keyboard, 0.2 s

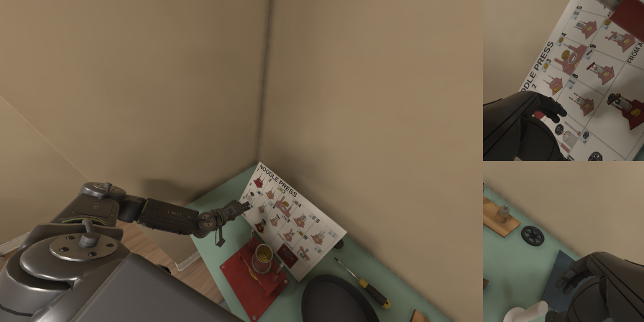R 646 635 -407, 0 100 1, 88 -1 48, 29, tips 13 18 104, 20 60 105, 5 60 105, -8 34 56, -18 33 50. L -5 653 348, 22 87 45, -81 42 -41, 69, tips 13 2 105, 20 -80 106, 5 -80 105, -8 -34 55, -18 -33 50. Base. Camera 800, 0 70 72, 100 0 0

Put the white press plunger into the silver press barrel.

R> w1
